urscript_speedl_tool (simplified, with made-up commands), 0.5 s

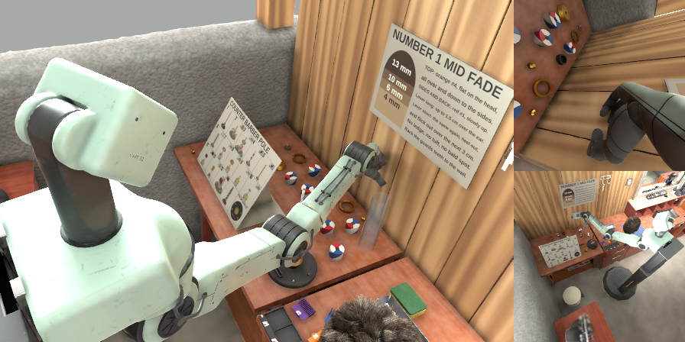R 443 866 1040, 69 72 7, -9 0 100, 17, tips 22 31 129, 23 82 130, 8 53 89, -13 48 80. Base. Camera 1836, 3 64 77, 100 -5 0

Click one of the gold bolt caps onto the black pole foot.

speedl(in_tool([0.028, 0.000, 0.030, 0.00, 0.00, 0.00]), a=5)
rq_move(217)
set_thumb([0.000, 0.000, 0.000])
set_index([0.000, 0.000, 0.000])
set_middle([0.000, 0.000, 0.000])
set_ring([0.000, 0.000, 0.000])
set_base([0.000, 0.000, 0.000])
